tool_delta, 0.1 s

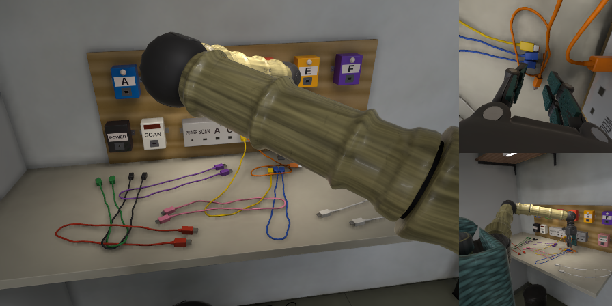R 167 458 936, 6 100 -1, 18 0 98, 42. Base. Camera 527, -1 44 90, 100 3 0

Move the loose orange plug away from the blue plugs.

R499499498500502500500 B500500500
